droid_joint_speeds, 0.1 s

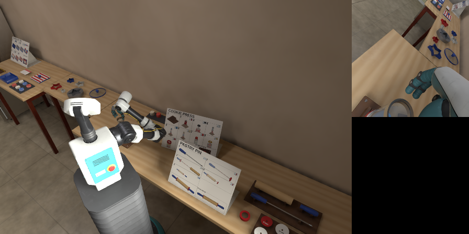R joints 17 45 136 55 -100 15, 412 -281 250, -1 -3 -100, 93 38 -2, 56, tips 15 11 124, 24 82 125, 6 83 125, -10 40 65, -21 39 59. Torso joints 441. Base. Camera -1002 88 1380, 66 -39 -64, -55 -83 -6

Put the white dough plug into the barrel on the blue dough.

[-0.04, 0.50, -0.29, 0.17, 0.44, 0.11, 0.40, 0.000, 0.000, 0.000, 0.000, 0.000, 0.000, 0.000, 0.000, 0.000, 0.001, 0.003, 0.011, 0.000, 0.000, 0.000, 0.000, 0.000, 0.000, 0.00]
